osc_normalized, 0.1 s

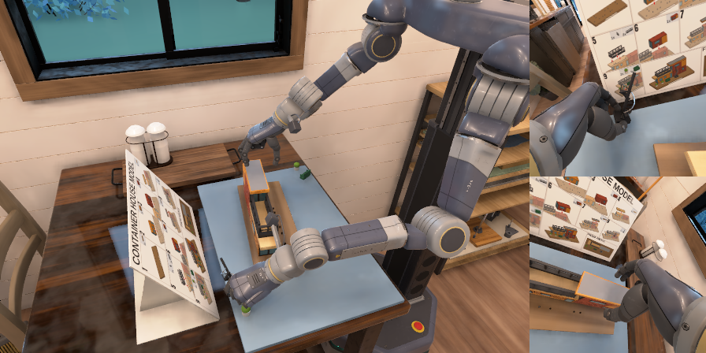R 485 -113 213, -2 -3 -100, 93 -37 0, 68, tips 15 5 125, 24 88 126, 6 88 125, -10 40 66, -21 39 60. L 635 176 54, 9 -38 -92, -99 -16 -3, 12, tips 15 -28 124, 15 -65 125, 6 -45 64, -10 -43 57, -22 -41 52. Base. Camera 750 673 787, -26 -75 -61, -95 33 1

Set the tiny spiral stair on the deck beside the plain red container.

[0.000, 0.000, 0.000, 0.000, 0.000, 0.000, -0.41, 0.000, 0.000, 0.000, 0.000, 0.000, 0.000, 0.000, 0.000, 0.000, 0.000, 0.000, 0.000, 0.000, 0.000, 0.000, -0.003, -0.002, 0.002, 0.000, 0.000, 0.000, 0.83, 0.000, 0.000, 0.000, -0.004, 0.009, 0.006, 0.000, 0.002, 0.010, 0.000, 0.000, 0.000, 0.000, 0.000, 0.000, 0.000, 0.000, 0.000]
